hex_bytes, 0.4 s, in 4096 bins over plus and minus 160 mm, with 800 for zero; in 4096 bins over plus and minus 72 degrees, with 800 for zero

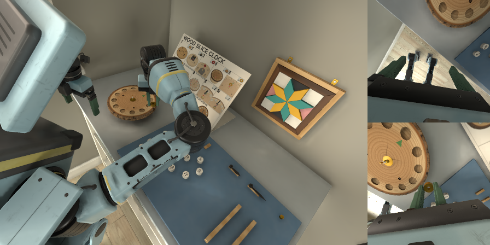R -67 519 586, 0 100 -1, 99 0 11, 24. L -302 463 474, 0 100 0, 91 0 -41, 110. Base. Camera 624, 9 73 68, 99 -12 0

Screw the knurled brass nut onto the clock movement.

B2546280A8028026ACFFF800800800800800800000800800800
